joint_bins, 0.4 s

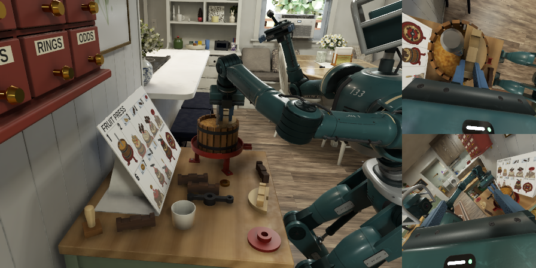R joints 39 64 26 104 -41 86 4, 325 -323 446, 30 95 -7, 86 -30 -41, 110. L joints 97 19 -78 78 -75 84 -29, 508 -13 196, 0 -40 -92, -100 0 0, 19. Torso joints 266. Base. Camera 520 965 550, 7 -92 -40, -100 -8 2

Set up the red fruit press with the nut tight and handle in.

128 128 128 128 128 128 128 255 124 129 127 130 126 125 128 0 128 128 128 128
